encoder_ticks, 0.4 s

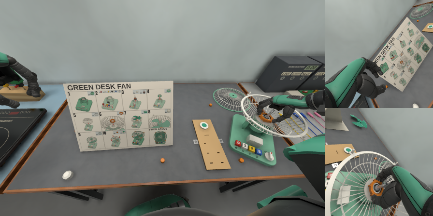R joints 74 123 -90 103 128 -42 -52, 289 -584 142, 0 0 -100, 97 23 0, 43, tips 15 21 124, 24 76 125, 6 81 125, -10 40 59, -21 40 54. L joints 104 79 -73 125 98 -74 13, 416 220 340, 0 0 -100, -82 57 0, 26, tips 15 -27 124, 24 -67 125, 6 -67 125, -10 -40 66, -21 -39 59. Torso joints 275. Base. Camera 119 -26 530, 65 -23 -72, -30 -95 3
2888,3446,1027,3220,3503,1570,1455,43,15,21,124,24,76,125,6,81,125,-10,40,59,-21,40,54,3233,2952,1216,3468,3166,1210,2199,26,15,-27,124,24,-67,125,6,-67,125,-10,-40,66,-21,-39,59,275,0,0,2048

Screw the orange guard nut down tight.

2648,3509,1131,3345,3332,1816,1920,28,16,36,121,23,69,124,6,71,123,-10,41,58,-21,41,52,3233,2952,1216,3468,3166,1210,2199,25,15,-26,124,24,-67,125,6,-67,124,-10,-40,66,-21,-40,59,275,0,0,2048
